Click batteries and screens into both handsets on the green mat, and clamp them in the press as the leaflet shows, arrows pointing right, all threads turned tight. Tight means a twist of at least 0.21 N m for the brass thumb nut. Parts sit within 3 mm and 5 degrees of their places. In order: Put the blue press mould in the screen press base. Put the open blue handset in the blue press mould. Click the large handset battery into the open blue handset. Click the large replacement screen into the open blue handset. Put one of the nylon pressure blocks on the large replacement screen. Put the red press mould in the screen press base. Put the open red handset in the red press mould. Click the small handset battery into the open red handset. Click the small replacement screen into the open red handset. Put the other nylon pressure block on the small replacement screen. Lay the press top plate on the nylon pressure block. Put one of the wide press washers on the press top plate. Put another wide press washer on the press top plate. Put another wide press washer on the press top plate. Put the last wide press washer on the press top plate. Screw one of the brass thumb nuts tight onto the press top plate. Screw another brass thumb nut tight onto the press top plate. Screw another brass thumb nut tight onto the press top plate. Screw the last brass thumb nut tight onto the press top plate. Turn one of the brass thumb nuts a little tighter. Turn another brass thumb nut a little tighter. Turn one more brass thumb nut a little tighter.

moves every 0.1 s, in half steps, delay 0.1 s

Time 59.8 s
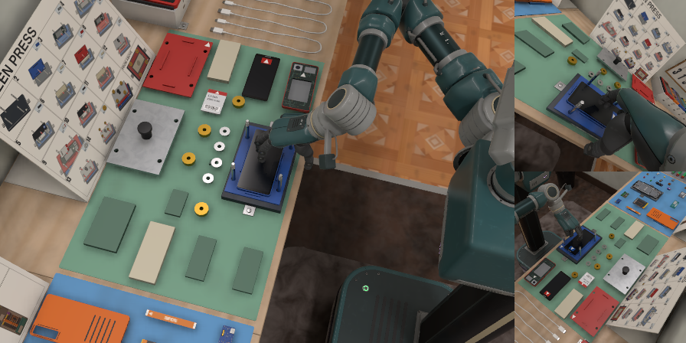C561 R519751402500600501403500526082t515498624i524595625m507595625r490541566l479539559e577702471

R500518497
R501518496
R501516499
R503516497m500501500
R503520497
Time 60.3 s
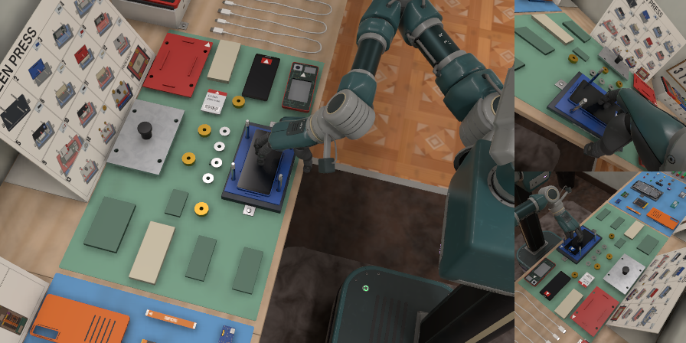C561 R519754402498600501403498526082t515498624i524595625m506594624r490541566l479539559e577704471

R503524497
R503530500m500502502
R503534500
R503534500
R503534500
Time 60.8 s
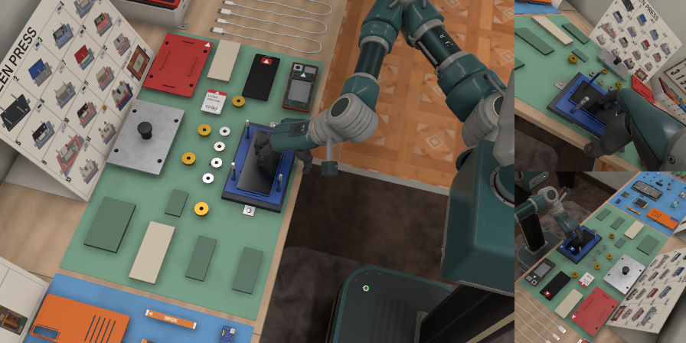C561 R519755401494600502404494526082t515498624i524595625m506594624r490541566l479539559e577705472

Rm501503503
hold
hold
R504516498i499500500m501504504
R504500498
R504478498
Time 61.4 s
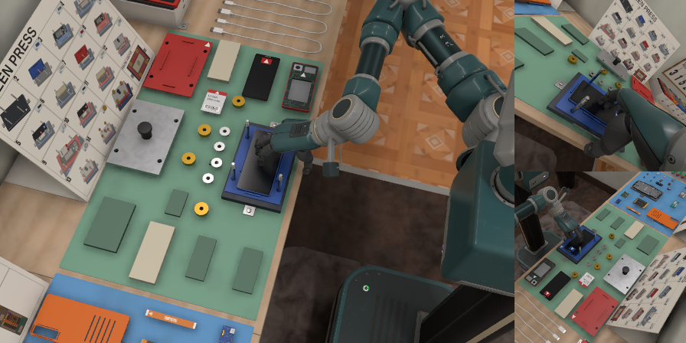C561 R519754402496600502404495526083t515498624i523595625m507595626r490541566l479539559e577704471

R506460497m500503502
R507452495i501500500m499500499
R507458495m499498498
R504476496m500497498
hold
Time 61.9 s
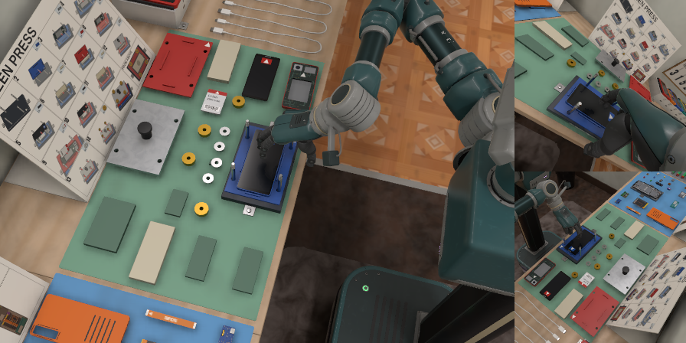C561 R520745401500600501403500526083t515498624i524595625m506597626r490541566l479539559e577700471

hold
R501500499
R501496499t500504500i500497500m500498500e506494503
R498476496t500506500i500495500m500496500e503482500
R492454490t500506500i500495500m500495500
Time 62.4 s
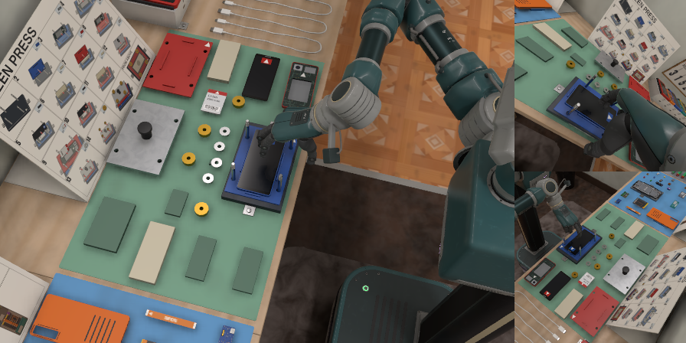C561 R520744401500600500403500526079t515500624i524594625m507594626r490541566l479539559e577698471

R473444476t500505500i500495500m500495500
R451448461t500501500i500499500m500500499
R431474448t500511500i499495500m500496499r500500499l500500499
R419502440t500501500i500498500m500498500r500499500l500500501
R416520438t500509500i500495500m500495500r500500499l500500499
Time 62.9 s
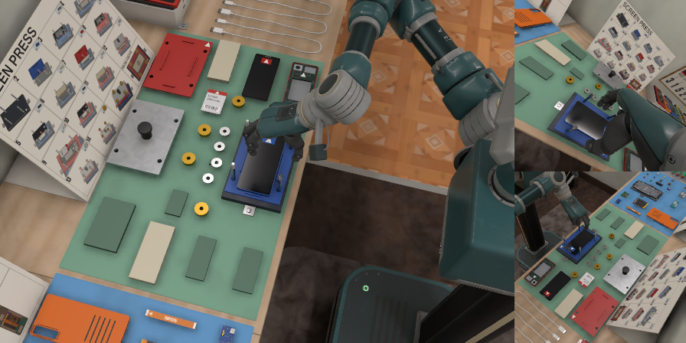C561 R508734393501600500403500526064t515509624i524587625m507589625r490541566l479539559e563692461

R417524436500500503500t500496500i500501500m500499500r500500501l500500501
R419524438
R418524439m500501500
R416524438
R416524438
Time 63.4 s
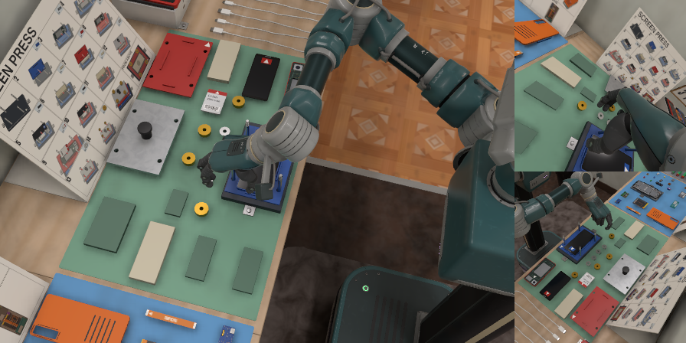C561 R486740377500600501403500526065t515507624i524587625m507587625r490540567l478539560e545695444

R416524438500500503500r500500499
R416524438
R418524439
R422524443
R432524450502500504500
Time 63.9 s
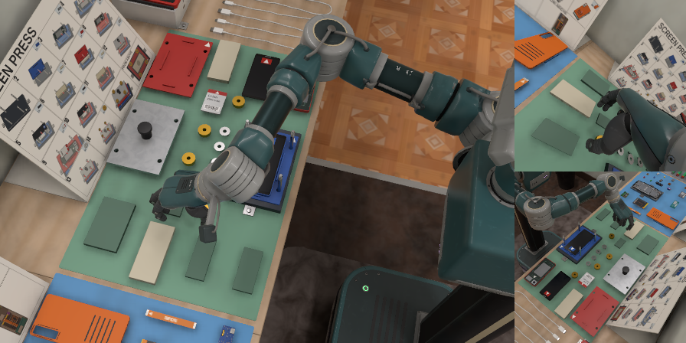C561 R463747360500600501403500526066t515506624i524587625m507587625r490540566l478539560e533699424

R444524458
R460524469
R472524480
R487516491
hold
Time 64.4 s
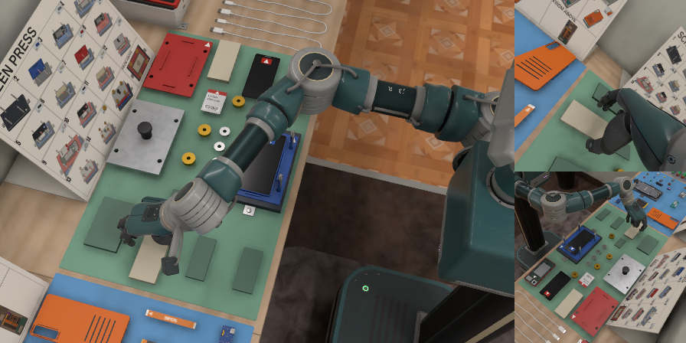C561 R453753353499600501403499526066t515506624i524587625m507587625r490540566l478539560e530702412

hold
hold
hold
R501518499
R501536499
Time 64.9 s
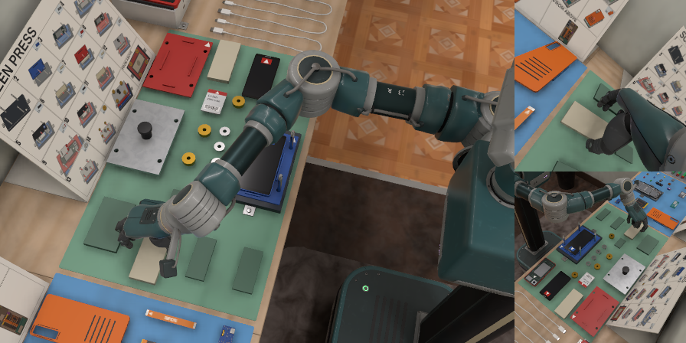C561 R453753353499600501403498526066t515506624i524587625m507587625r490540566l478539560e530703413

R503540500
R503528500
R503514500
hold
hold
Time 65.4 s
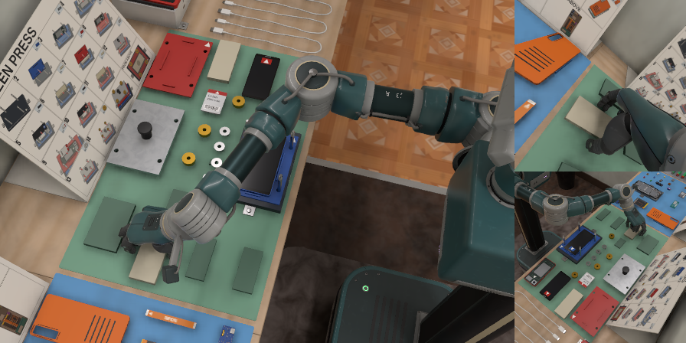C561 R453760353499600501403499526066t515506624i524587625m507587625r490540566l478539560e530706413

Rt500506500i500495500m500495500
hold
Ri500495500m500495500
Rt500505500i500495500m500495500
Rt500505500i500495500m500495500
Ri500495500m500495500
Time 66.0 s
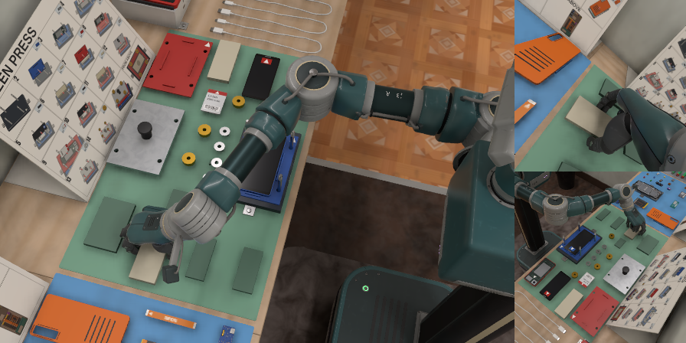C561 R453760353499600501403499526056t515510624i523581625m507581625r490540566l478539560e530706413

Rt500505500i500495500m500502500
Rt500501500i500499500
Rt500505500i500499500m500498500l500500499
Rt501511499i500496499m500493499r500500497l501500497
Rt501515499i500494499m500491499
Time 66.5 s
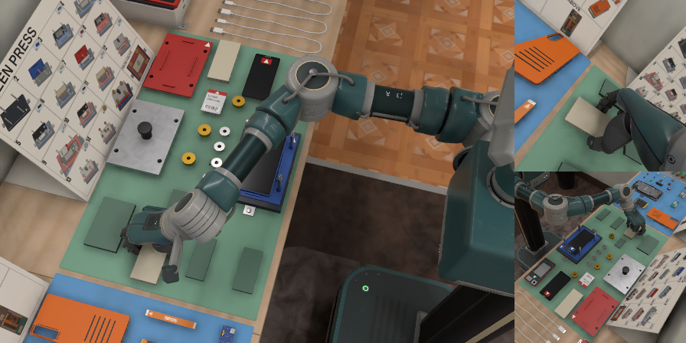C561 R453760353499600501403499526053t515511624i524578625m507579625r490540566l478539560e530706413

Rt501514499m500494499r500500497
Rt501515499i499493500m499494499r500500497l501500497
hold
Ri499493499r500500497
Rr500500497l500500498
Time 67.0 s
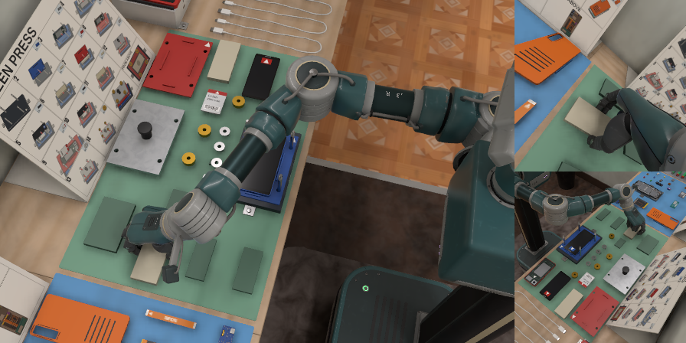C561 R453760353499600501403499526050t515512625i523577625m506577625r490540560l479539554e530706413

hold
R501494499m500494499r500501497l500500498
R501480499
R501460499
R501438499r499501499l500501499
R503422500
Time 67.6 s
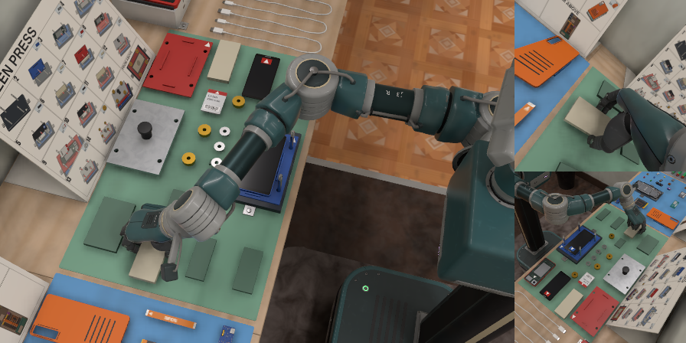C561 R453755353499600501403499526049t515513625i523577625m506577625r490541557l479539552e530702413

R507408504
R525420520r500501499l500501499
R553450545
R573480566
R579492574
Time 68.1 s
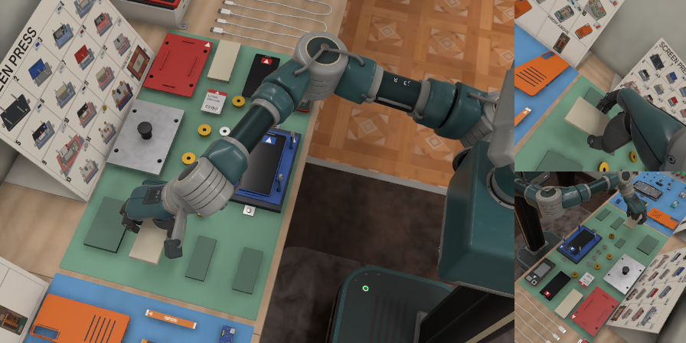C561 R460738360498600501403498526049t515513625i523577625m506577625r490542556l478541551e534693424

R579496574
R579496571
R580494569
R580494569
R579494571
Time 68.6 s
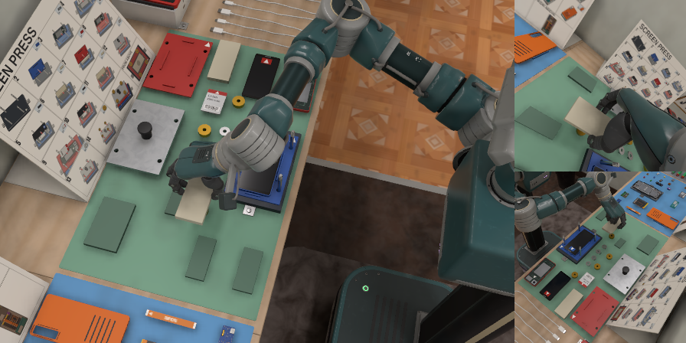C561 R482736381498600501403497526049t515513625i523577625m506577625r490542556l478541551e548692447

R579496571
R579496571
R579494568
R574502564
R564518555
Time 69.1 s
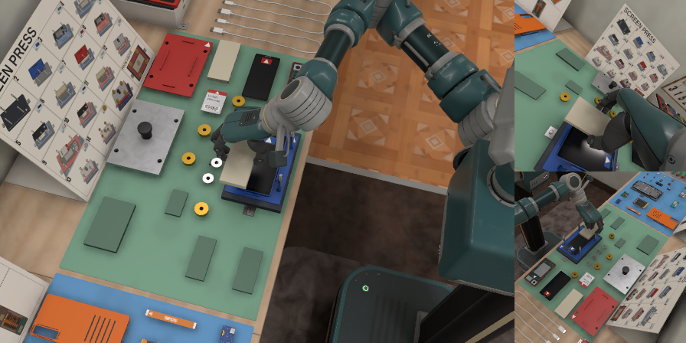C561 R501735399498600501403498526049t515513625i523577625m506577625r490542556l478541551e568694465

R543540539
R521556516
R506560503500500497500
R501550496
R501532499
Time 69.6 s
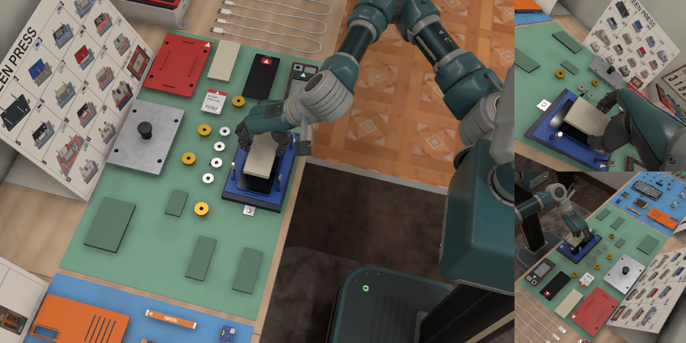C561 R507747405499600501403499526049t515513625i523577625m506577625r490542556l478541551e574701470

Rt500514498m500493498r500501500l500501500
hold
hold
R501506496
R500514497503500500500
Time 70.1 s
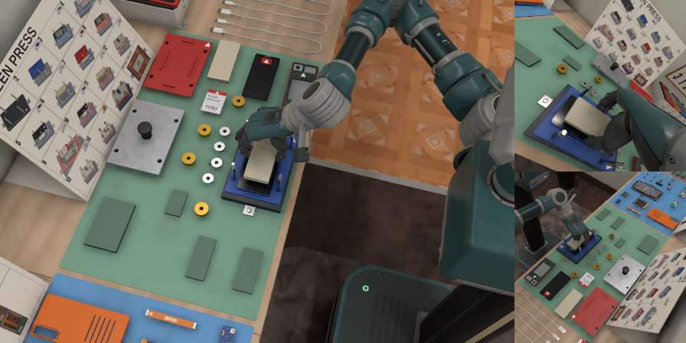C561 R507750405499600501403499526049t515513624i523577625m506577625r490543556l478542551e574702470

R501516499
R501512499
R503508497
R503504497
hold
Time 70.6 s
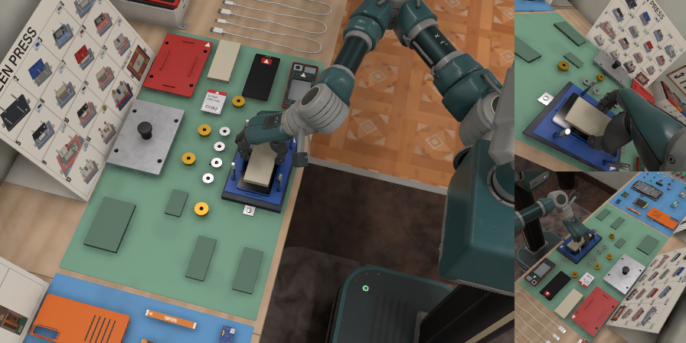C561 R507753405499600502403499526049t515513624i523577625m506577625r490543556l478542551e574703470

R500500497
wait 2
Rt500511499i500495500m500495499
Rt500504500i500498500m500498500
Rt500499500i500501500m500501500
Rt500499500i500501500m500501500
Rt500498500i500502500m500502500
Rt500498500i500503500m500502500
Rt500495500i500506500m500507500r500499501l500499501
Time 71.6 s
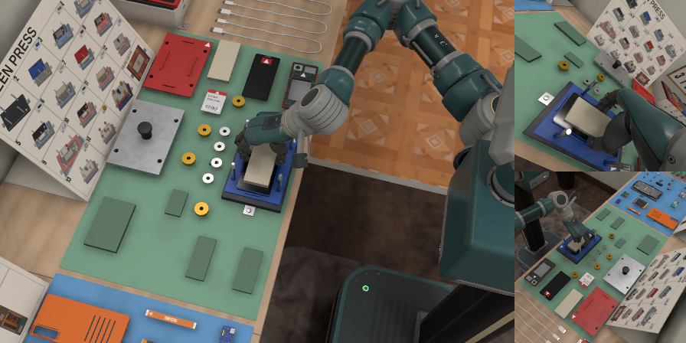C561 R507754405499600502403499526055t515510625i524580625m506580625r490543556l478542551e574703470

Ri500507500m500507500r500498504l500500503
Rt500497500r500499504l500499504
Rr500499507l501498506
R503496497
R504482498t501501500r500499505l501500502
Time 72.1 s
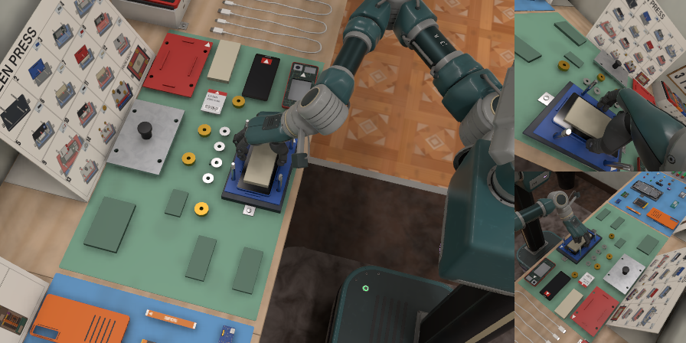C561 R507753405499600502403499526065t514506625i524586625m506586625r490541563l478540557e574703470

R506464497r500500502l500500502
R506446497r500500502
R503436497r500500501
R500440497
R500454497
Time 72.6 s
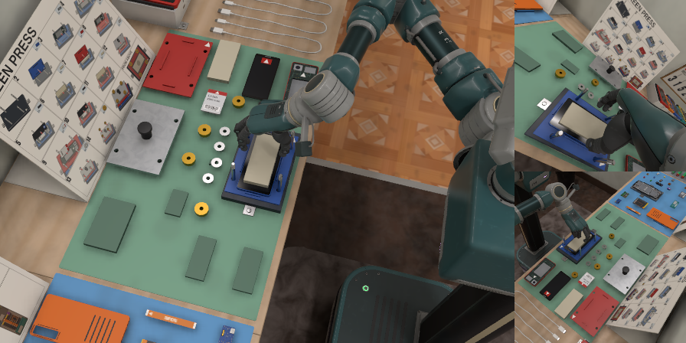C561 R507741405499600502403498526065t515507625i524586625m506586625r490540566l478540559e574698469

R501476499
R501490499
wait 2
Ri500501500
Rt500495500i500508499m500503500r500500501
Rt499481498i499522494m499515497r499501515l501498506
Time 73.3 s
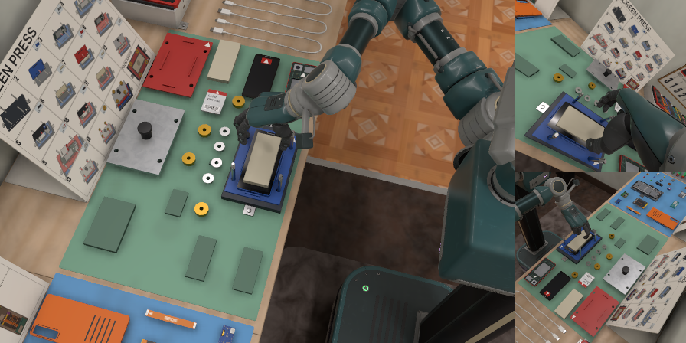C561 R507737405499600502403499526066t515506625i524588625m507587625r490540566l478540559e574696469

Rt498468491i498534487m499525493r496523541l499506530
Rt499464484i497534484m498534487r494564545l495540545
Rt500474484i498523487m498530486r496581526l489578525
Rr499565502l490579496
Rt501495494m499509494r503535490l496546483
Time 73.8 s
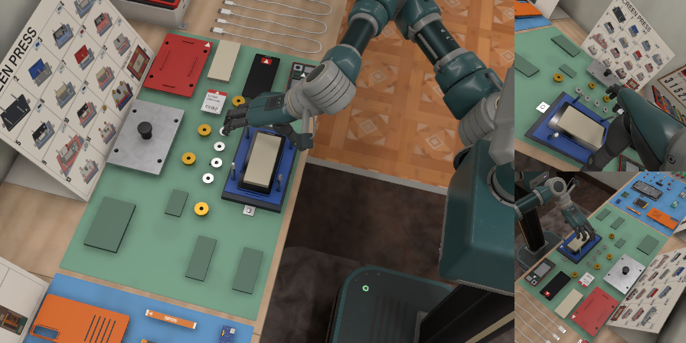C561 R507737405499600502403499526096t514465608i521629608m504627611r485616612l469608599e574696469

Ri500501499r502515492l501514488
R499500499t501503503i500496503m500497503r502500502l504497503
R485502516t500509508i500490508m500491508r500494505l503498503
R471506536t500511509i500488509m500488509r500489508
R453508558t500507506i500498501m500499500r500495503l501499501
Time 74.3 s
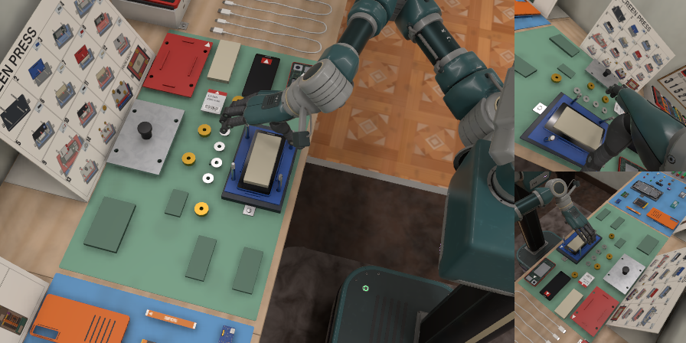C561 R504738408499600502403499526096t515471613i521621614m504622615r487622612l472617592e576697470

R441510568t500514507i500493503m500496500r500496503l500498502
R436512577t500498499i500498502m500498502
R433512580499500501500t500498498i500498502m500497503e513508506
R432512581t500496498i500500501m500498503
R432512581t500510504i500495502m500498501
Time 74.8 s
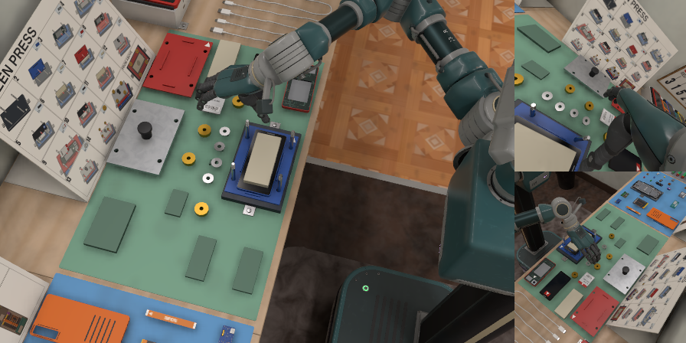C561 R488742429500600501403500526096t515475615i521618616m504619617r487618614l472615594e579700472

R433512580t501527509i500485506m500492502
R432512581t500503502i500499501m500499501
R431510580t500492497i500505498m500502500
R431512580
R433512577
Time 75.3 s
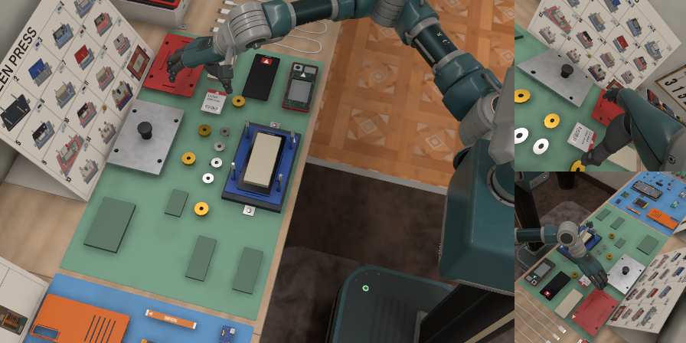C561 R470745450501600501403500526096t515479618i521616618m504618619r487618615l472615594e573703469

R437514575
R445520564499502501500
R454526551
R472530531
R485530516
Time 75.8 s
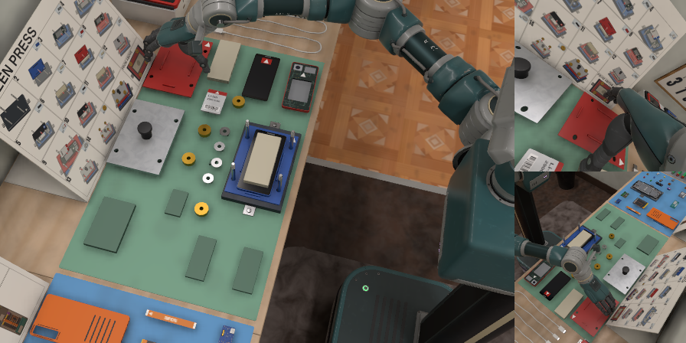C561 R457752466501600500403501526096t515477617i521617617m504618618r487618615l472615594e564706464

R496518504501500501500
hold
hold
hold
hold
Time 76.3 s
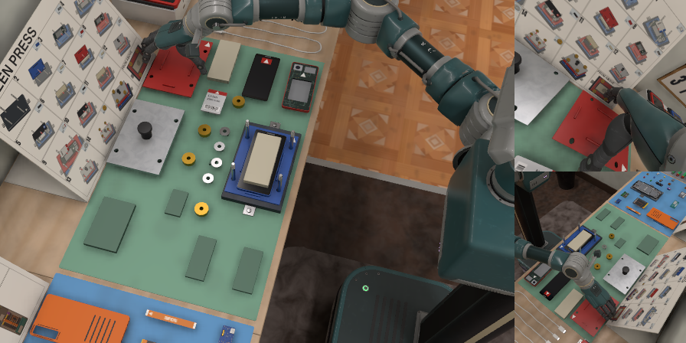C561 R457755467501600500403501526096t515477617i521617617m504618618r487618615l472615594e563707464

R500516497
R501534496
R503538497
R503528497
hold
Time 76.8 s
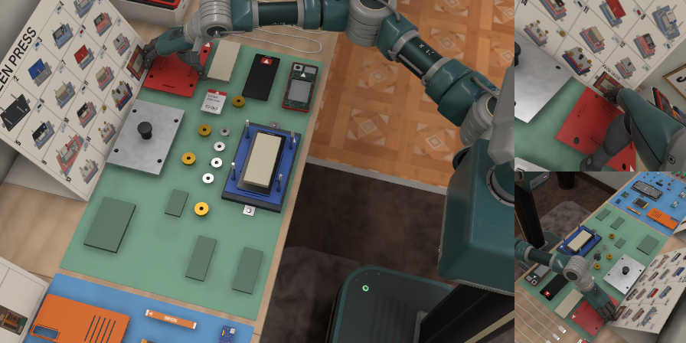C561 R457761467500600500403500526096t515477617i521617617m504618618r487618615l472615594e564710464

hold
hold
Rt500505503i500496503m500495503r500495503l500495504
hold
Ri500500501m500495503r500495503l500495504
R503500497i500502499m500501500r500496503l500495503
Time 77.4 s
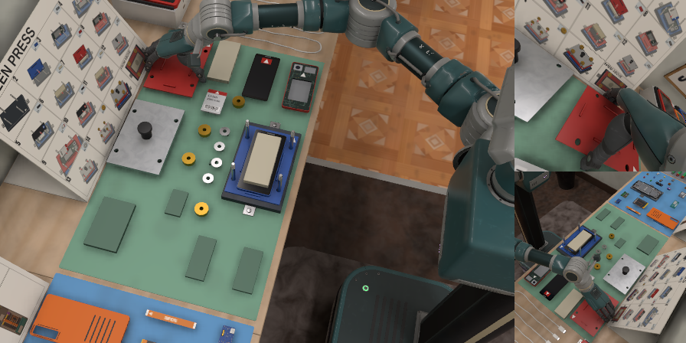C561 R456762467500600501403500526096t515480619i521615619m504614621r487614617l472610598e563710464

Rt500503501i500496502m500499500r501500500l500496503
Rt500510503i500491504m500496501r500498501
Rt501516504i500487504m500493501r500496501
Rm500494501
Rt501517504i500487505m500492502l500497502
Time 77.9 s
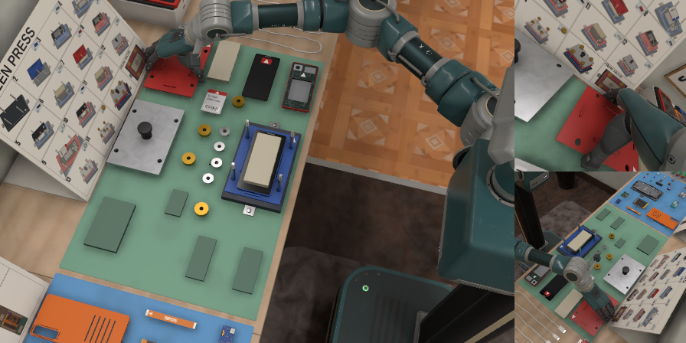C561 R456762467500600501403500526096t515482619i521613620m504613621r487613618l472607601e563710464

Rr500498501
Rt499518504m500494502
R501500499
hold
R501492499
R501480499
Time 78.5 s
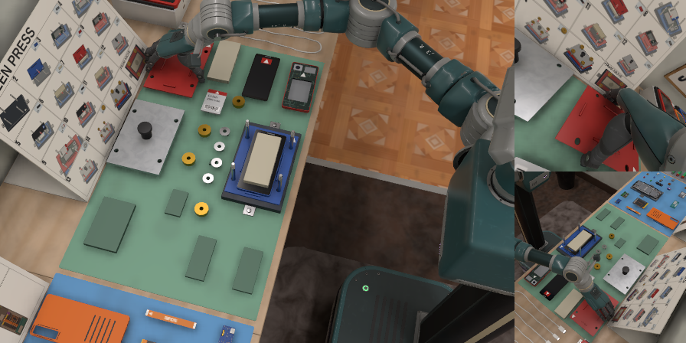C561 R457762467500600500403500526096t516484620i521614620m504614621r487614618l471604603e564710464

R500456497
R501432496t498516504i500486505m500492502r500496501
R513422479
R533428454
R550444429e535470521
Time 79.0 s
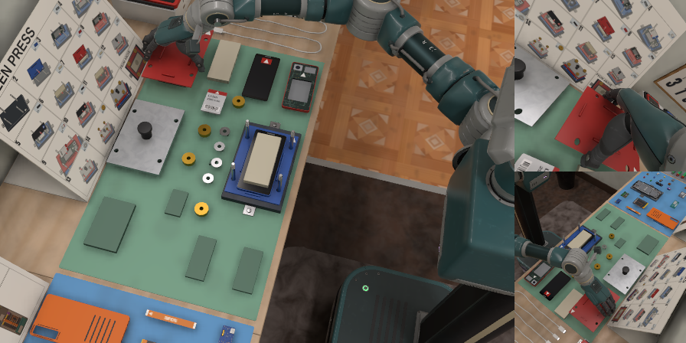C561 R459747463500600500404500526096t515483620i521613620m504613622r487613618l471604603e566704465

R561464418r501498501
R565480410
R566486409
R566488406
R566486406
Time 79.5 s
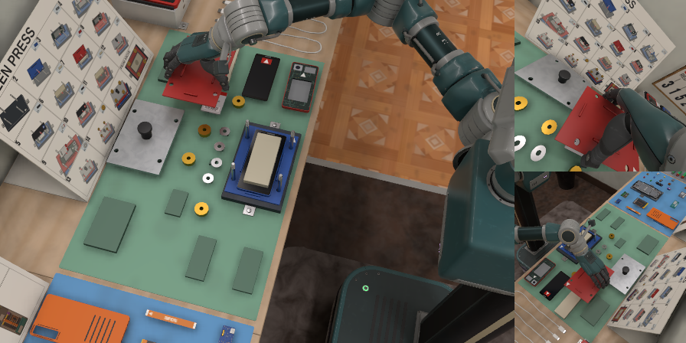C561 R475741441499600501404499526096t515483620i521613620m504613622r488614618l471604603e574700470

R566488406
R566488409
R566488409
R565486407
R565488407
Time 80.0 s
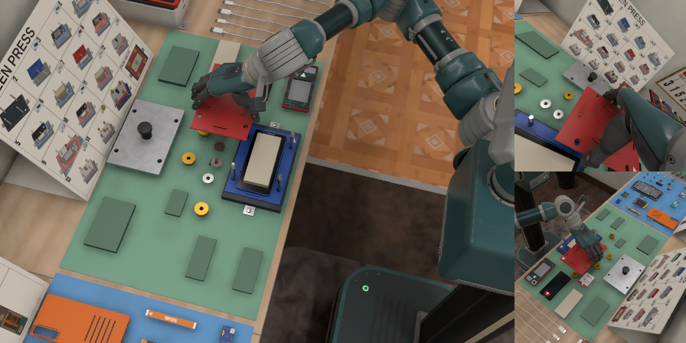C561 R491737418499600501404499527096t515483620i521613620m504613622r488614618l471604603e575698470

R563490409e479478487
R558494418e475480483
R551502428
R540516447
R525524466
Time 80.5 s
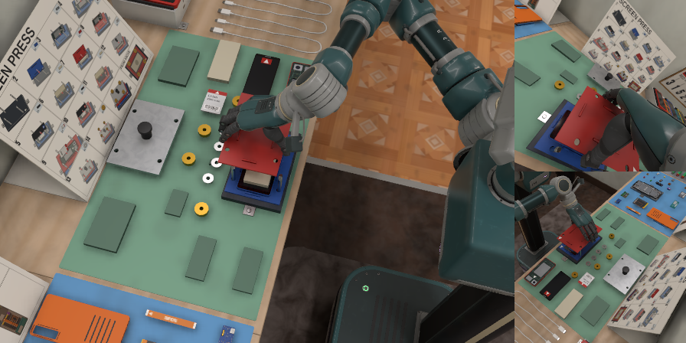C561 R505737399499600501404499527096t515483620i521613620m504613622r488614618l471604603e569694466

R513524479
hold
Ri499488504m501493502r499497501
hold
hold
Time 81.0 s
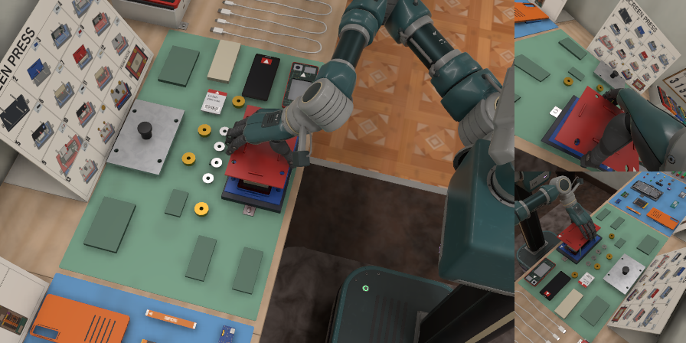C561 R506741397499600500404499526096t515483620i521613620m504613622r487613618l471604603e568696465

R500500500499500501500
R499504501497500503500
R500512500
R501518499
R501518496
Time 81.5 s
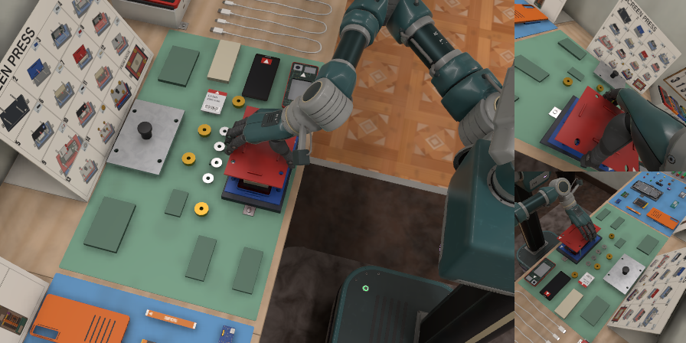C561 R506743398498600499404498526096t515483620i521613620m504613622r487613618l471604603e568697466

R501516496
R501512496
R501510499
R501508499
R501506499
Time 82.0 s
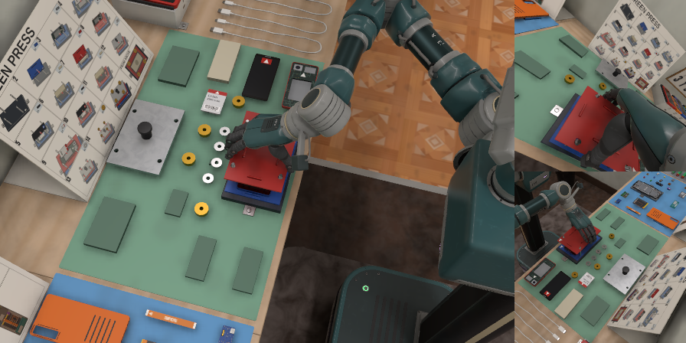C561 R506747398498600499404498526096t515483620i521613620m504613622r487613618l471604603e568699466

R503504497
R503504497
hold
Rt498518504i500488504m500494501r501497501
hold
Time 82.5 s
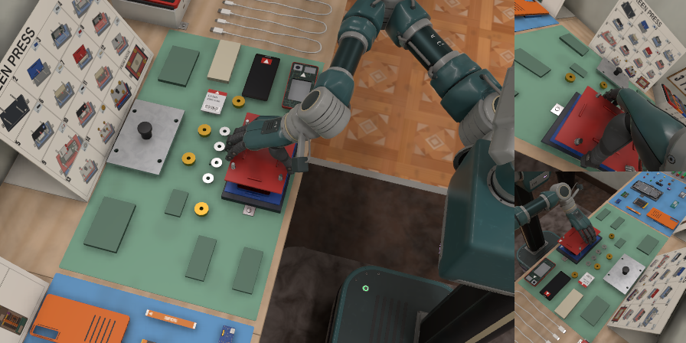C561 R506747397498600499404498526096t515483620i521613620m504613622r488613618l471604603e568700466

hold
R500506497
R500516497
R501522499501500499500
R503522497
R501520496
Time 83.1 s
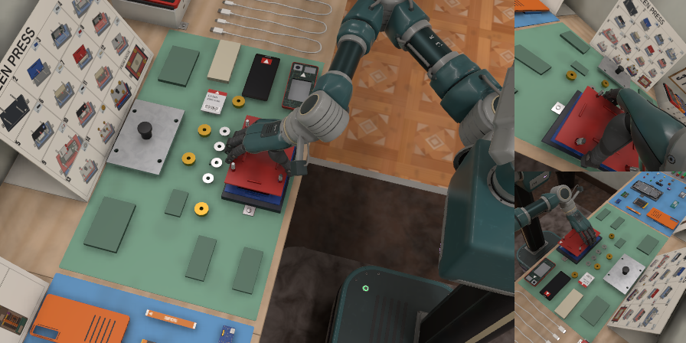C561 R506751397499600499404499526096t515483620i521613620m504613622r488613618l471604603e568702466

R500514497
R501506499
hold
hold
hold
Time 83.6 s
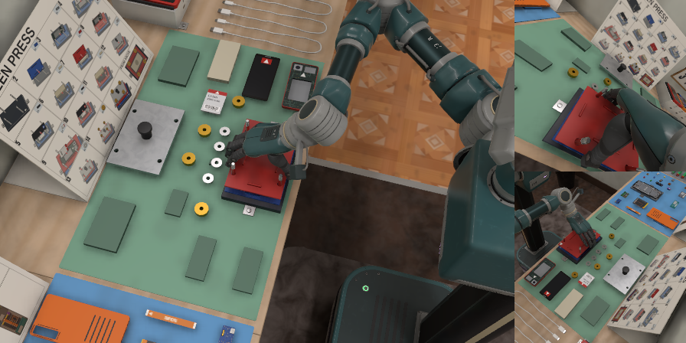C561 R506754397499600499404499526096t515483620i521614620m504613622r488614618l471604603e568703466

Rt499509502i500494502m500497500r500498501
Rt499500500i500500501m500500501r500500501
R501500499t500499499i500501499m500501499r500501499l500501500
Rt500498499i500501499m500501499r500501499l500502499
Rt500498498i500503497m500502498r500502498l500503498
Rt499497499i500506496m500503498r500503498l500504497
Rt502493496i500509493m500506496r500506495l500510493
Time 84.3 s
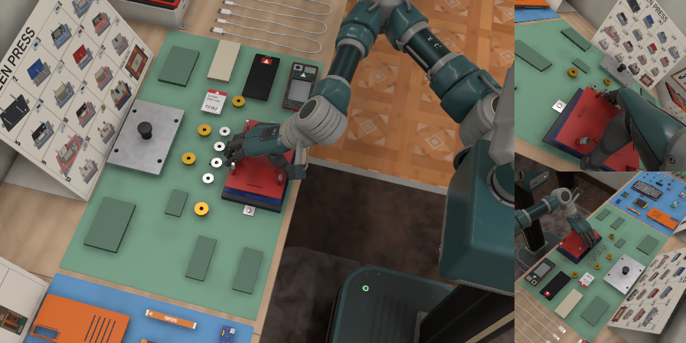C561 R506754398499600500404499526096t515479618i521617619m504617620r487617616l472605602e568703466

Rt499493496i500510491r500505497l500510493
Rt498496497i500504495m500503497
Rt499499499i500499499l500505496
Ri500497501l500503497
hold
R501490496l500501499
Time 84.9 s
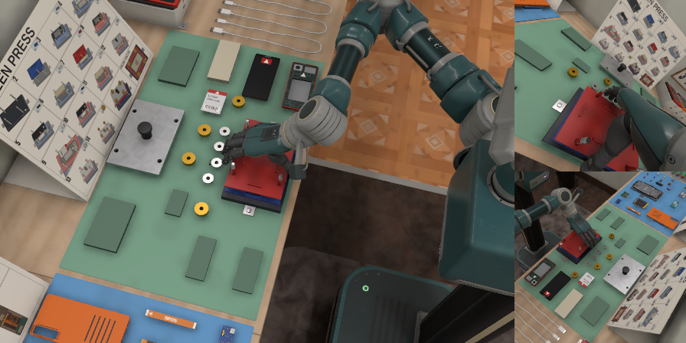C561 R506754398499600500404499526096t515473615i521620615m504621616r487621613l472615594e568703466

R501472496
R500452497
R501438499
R501436499
R501446499
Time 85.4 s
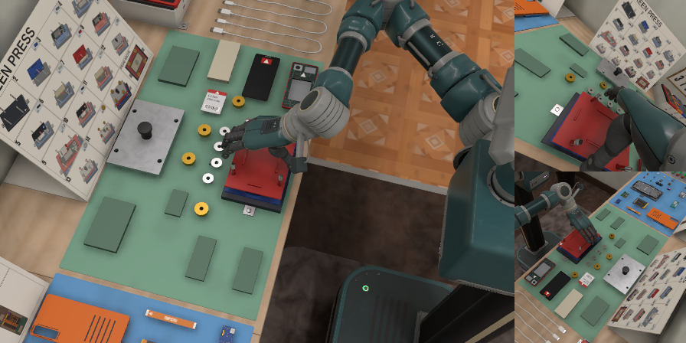C561 R506744397499600499404499526096t515473615i521620615m504621616r487621613l472616593e568697466

R500464497
R500482497
hold
R503500497
hold
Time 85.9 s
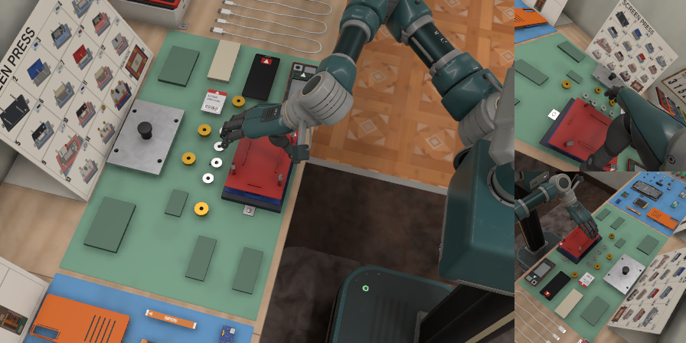C561 R506737397499600499404499526096t515473615i521620615m504621616r487621613l472616593e568695466

Rt500501500i501499501
Rt500503503i501496504m500497502r500490503l499500500
Rt503508505i502491507m501493505r500460504l501479511
Rt502511507i502486508m502489507r501426479l504442507
Rt501511506i502489506m502488507r502432454l507426480
Rl506446456
Rt498504501r501490470l503478462
